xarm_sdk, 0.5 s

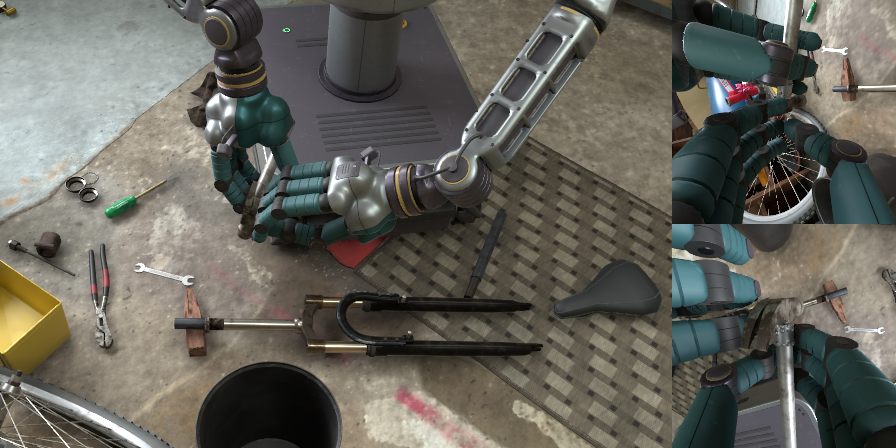R 452 -300 372, 24 10 -97, -43 -88 -20, 0, tips 0 -12 229, 37 0 233, 0 10 236, -37 -3 231. L 550 -297 421, -29 -81 -50, 17 47 -87, 0, tips 0 15 232, 37 -7 234, 0 -11 235, -37 -8 234. Camera 1372 -420 1402, -62 18 -76, 20 98 7
right.set_servo_cartesian([451.7, -300.0, 372.1, -168.3, -9.6, -28.0])
right.set_gripper_position(0)
right.move_thumb(0.0, -11.6, 229.2)
right.move_index(36.8, -0.2, 232.9)
right.move_middle(0.0, 10.3, 235.5)
right.move_ring(-36.8, -3.2, 231.0)
left.set_servo_cartesian([549.5, -296.7, 420.8, -120.1, -0.1, 160.2])
left.set_gripper_position(0)
left.move_thumb(0.0, 14.6, 231.8)
left.move_index(36.8, -7.0, 234.0)
left.move_middle(0.0, -10.5, 234.9)
left.move_ring(-36.8, -7.6, 233.7)

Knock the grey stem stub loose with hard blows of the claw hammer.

right.set_servo_cartesian([451.7, -299.9, 373.9, -168.4, -9.8, -27.9])
right.move_thumb(0.0, -0.2, 224.1)
right.move_index(36.9, -5.5, 230.4)
right.move_middle(0.0, -3.2, 230.1)
right.move_ring(-36.9, -3.9, 230.8)
left.set_servo_cartesian([547.7, -302.9, 420.7, -120.1, -0.1, 160.3])
left.move_thumb(0.0, 12.4, 230.4)
left.move_index(36.9, -7.5, 234.0)
left.move_middle(0.0, -8.4, 234.0)
left.move_ring(-36.9, -7.8, 234.0)
